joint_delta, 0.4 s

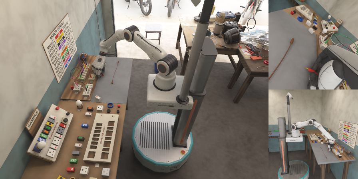R joints 38 66 64 -113 -85 68, 633 -268 -2, 10 6 -99, 25 96 8, 0, tips 24 51 154, 26 80 156, 9 62 104, -14 57 93, -30 55 84. Torso joints 584. Base. Camera 199 1019 1132, 6 -70 -71, -100 -9 0

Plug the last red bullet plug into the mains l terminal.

R500496504501499501501t501505499i501496498m500500492r500500493l501502495 B500500500
